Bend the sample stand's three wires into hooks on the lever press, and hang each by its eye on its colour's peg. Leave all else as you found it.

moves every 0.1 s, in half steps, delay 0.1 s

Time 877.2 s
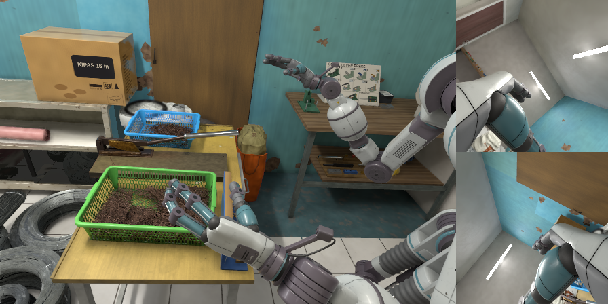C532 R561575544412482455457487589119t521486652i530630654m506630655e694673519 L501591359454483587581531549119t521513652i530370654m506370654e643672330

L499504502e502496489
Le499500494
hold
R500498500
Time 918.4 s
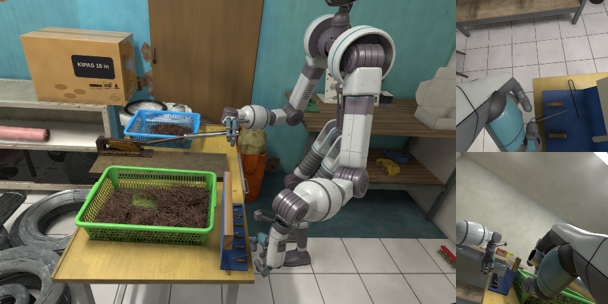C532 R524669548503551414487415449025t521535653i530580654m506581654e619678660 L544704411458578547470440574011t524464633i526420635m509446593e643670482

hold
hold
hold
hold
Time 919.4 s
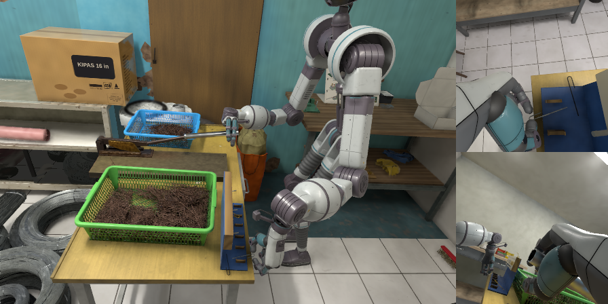C532 R524669548503551414487415449025t521535653i530580654m506581654e619678660 L543705412458578547471439574004t524460633i527425635m509446593e643671482

Lt500497500i501505500
Lt500496500i501505500
Lt500496500i501505500
L497500501t500496500i501505500
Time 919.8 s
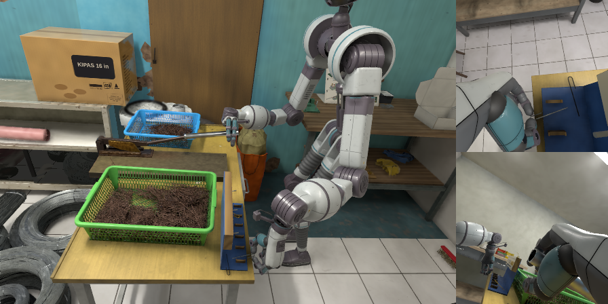C532 R524669548503551414487415449025t521535653i530580654m506581654e619678660 L544705412458578547471439574000t524457633i527430636m509446593e643671482

Lt500499500
Lt500499499i500503498m500500499
Lt500498498i500504497m500501496
hold
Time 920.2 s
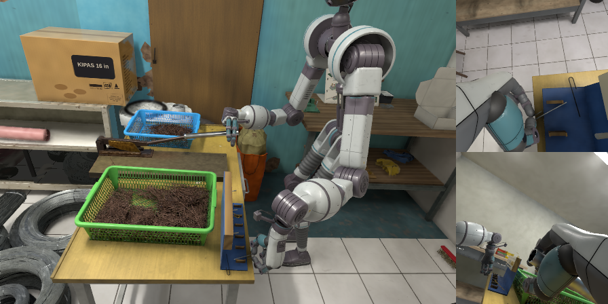C532 R524669548503551414487415449025t521535653i530580654m506581654e619678660 L544705412458578547470439574000t524455634i527431637m509446593e643671482

Lt501496498i501505497m500500496
Li501505498m500500496
Lm500500496
Lm500500496
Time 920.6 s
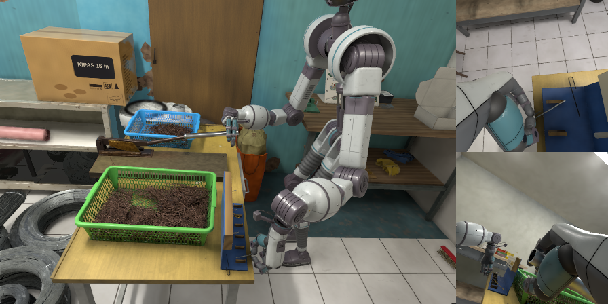C532 R524669548503551414487415449025t521535653i530580654m506581654e619678660 L544706412458578547470439574000t524454633i527432636m509446588e643671482

Lm500500496
hold
L497498501m500499497
L499496502498500499500
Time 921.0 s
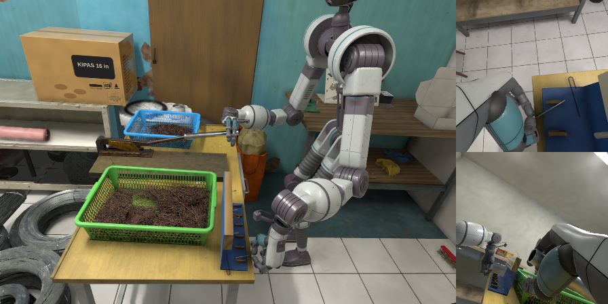C532 R524669548503551414487415449025t521535653i530580654m506581654e619678660 L544705412458578547470439574000t524454633i527432636m509446583e643671482

L497494501493504496500
L496492499486510493500
L496490499479514488500t500499500
L496490499475518488500i501503498m500500501
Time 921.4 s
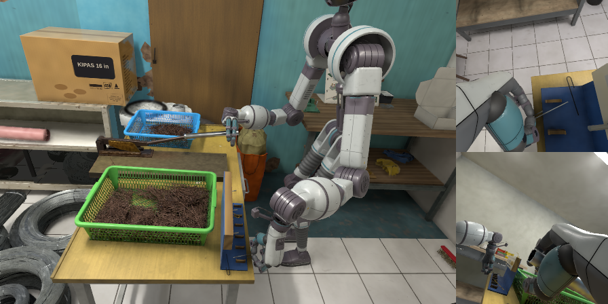C532 R524669548503551414487415449025t521535653i530580654m506581654e619678660 L543704412461581544471444578000t525453632i527433636m509445581e644670481

L496490499470520487500m500500503
L496494499469520489500
L494496501467522492500i500501500m500500503
L493498500467522492500e536486483
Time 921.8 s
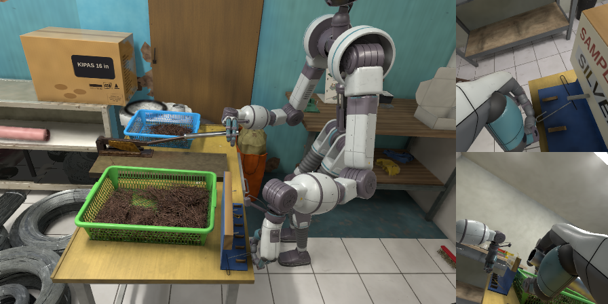C532 R524669548503551414487415449025t521535653i530580654m506581654e619678660 L543703411474591531478463590000t525453632i528435635m509445583e649668478

L494500501467522492500t500499500
L493498500468522493500t500498499i500502499m500500499
L494502501468522493500
L494502501468522493500t500497499i500503499m500500498
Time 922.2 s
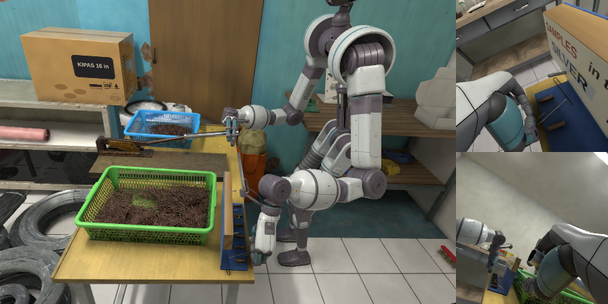C532 R524669548503551414487415449025t521535653i530580654m506581654e619678660 L542703410483598512491486599000t524453633i528435635m509445585e655665474

L494502501470520494500t500499500i500501499
L497504501475520495500m500500501
L497506501479516495500t500499500
L500506500485512497500i500502500
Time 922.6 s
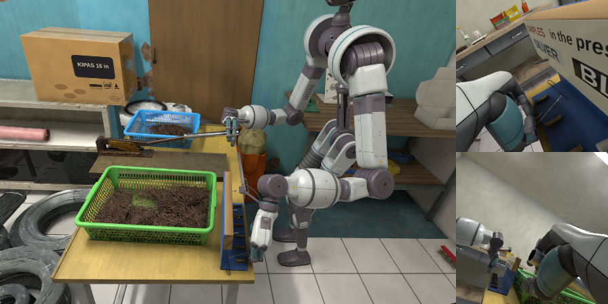C532 R524669548503551414487415449025t521535653i530580654m506581654e619678660 L541703409489599494506507600000t524452633i528435635m509445583e661663472

hold
L500500500498502499500
Lm500500501
Lt500498500
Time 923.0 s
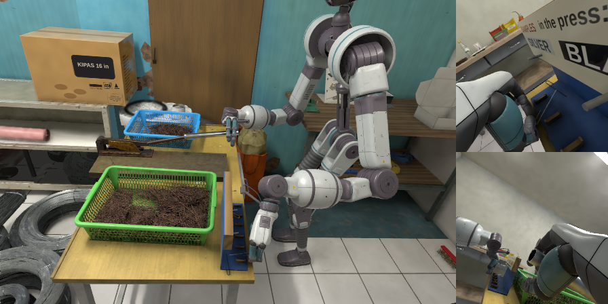C532 R524669548503551414487415449025t521535653i530580654m506581654e619678660 L541704409490599488511514598000t524452633i528435636m509445584e663662471

hold
Lt500498499
hold
hold
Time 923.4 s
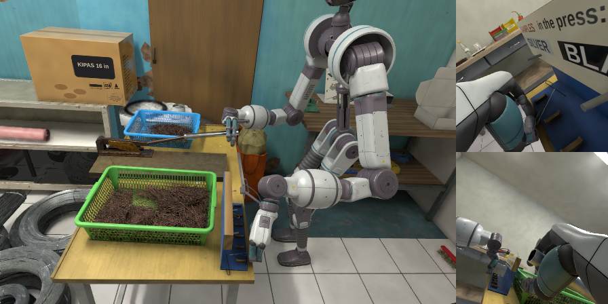C532 R524669548503551414487415449025t521535653i530580654m506581654e619678660 L541704409490599488511513598000t524452633i528435636m509445585e663662471

hold
L499500497501506498500
L499500497501512496500e510484478
L499500494502518494500
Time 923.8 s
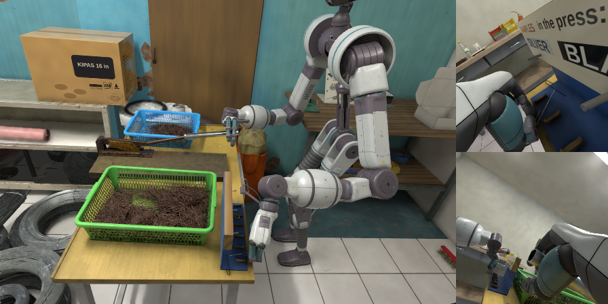C532 R524669548503551414487415449025t521535653i530580654m506581654e619678660 L541704409490599488513513598000t524452633i528435636m509445585e663662471

L499502494504524491500
L498500492504526491500
L497498493504526491500
L499500494504526491500
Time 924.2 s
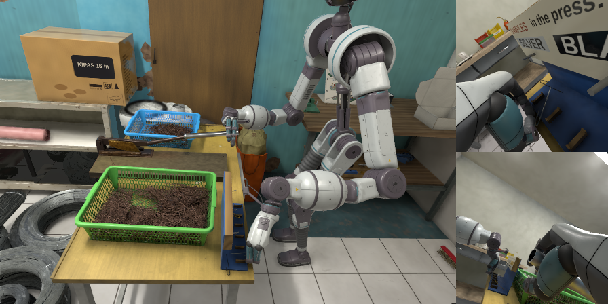C532 R524669548503551414487415449025t521535653i530580654m506581654e619678660 L541704408495599491528510595000t524452633i528435636m509445585e665657464

L499500494506524492500
L499502494503518495500
L498502496502512497500
L501502498501508498500
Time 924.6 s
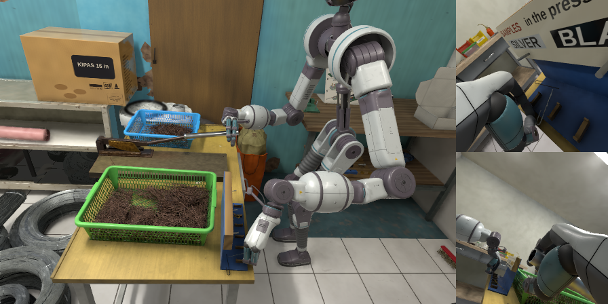C532 R524669548503551414487415449025t521535653i530580654m506581654e619678660 L541704407499600494543506590000t524452633i528436636m509445585e667651458

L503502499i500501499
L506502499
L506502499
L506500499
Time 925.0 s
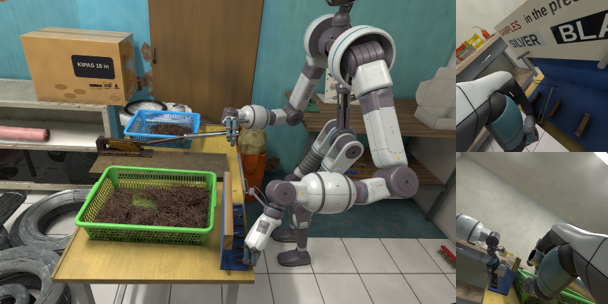C532 R524669548503551414487415449025t521535653i530580654m506581654e619678660 L542704407499600494547506588000t524452633i528435635m509445585e669650457

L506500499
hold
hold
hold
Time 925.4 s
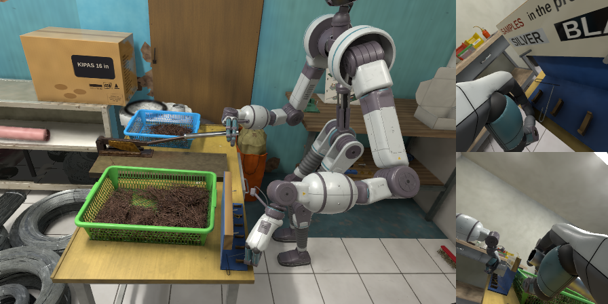C532 R524669548503551414487415449025t521535653i530580654m506581654e619678660 L543704406499600494547506588000t524452633i528435635m509445585e669650457

L501498498501492503500t500499499i500501499
L503494499503484507500t500502500i500497500m500501502e497514515
L504490501503476509500t500508500i499489500m500500503
L502486501504470512500t500512501i498486500
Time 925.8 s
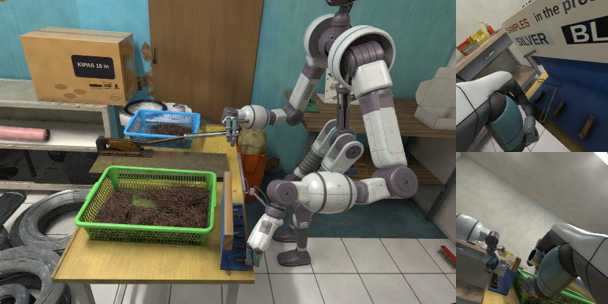C532 R524669548503551414487415449025t521535653i530580654m506581654e619678660 L543704406497600495540506591000t524453633i528434635m509446586e669651458

L499486504503466514500i498487500m500500506
L497492508503464514500i499494500
L495496511505464513500e474536543
L492496512505464513500e469534542
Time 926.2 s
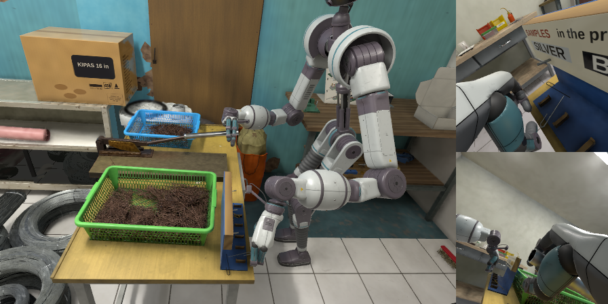C532 R524669548503551414487415449025t521535653i530580654m506581654e619678660 L543701407488599496517506598011t524464633i526420635m509446592e666658466

L492496512504464512500e465534544
L493496514503464514500e466534547
L493498514504468512500
L495498511502472511500
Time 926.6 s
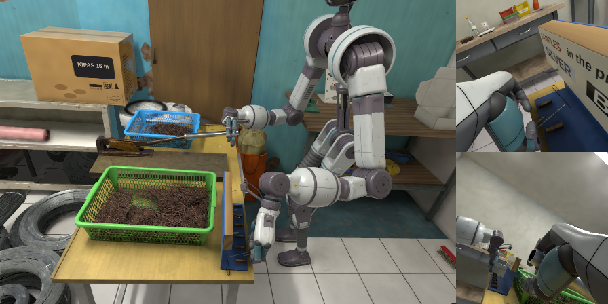C532 R524669548503551414487415449025t521535653i530580654m506581654e619678660 L541701410479598496491503600011t524464634i526420635m509446593e660665475

L496498507502476508500
L496500507503482507500
hold
hold
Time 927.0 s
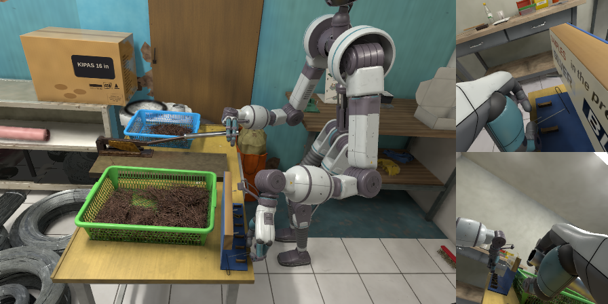C532 R524669548503551414487415449025t521535653i530580654m506581654e619678660 L540700412474596494476499597011t524464634i526420635m509446593e655670482

hold
L501504498
L500510500
L498516499
L498516499
